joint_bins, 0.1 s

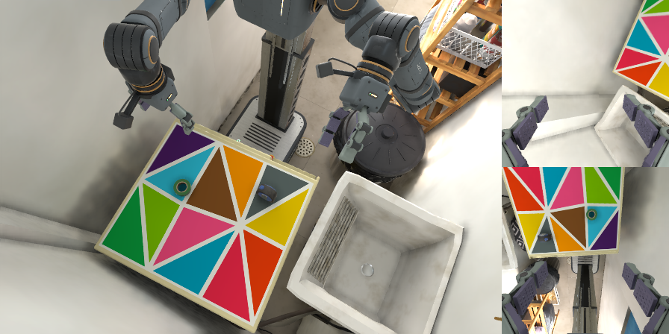R joints 112 -22 2 9 -113 23, 609 8 475, 0 0 -100, 0 -100 0, 106. L joints 49 64 122 61 -96 -40, 533 361 552, 85 4 -53, -48 -38 -79, 106. Torso joints 849. Camera 808 333 1090, -30 -16 -94, -51 86 1

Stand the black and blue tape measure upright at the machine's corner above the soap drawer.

130 128 125 129 129 128 255 110 114 133 111 132 133 255 128
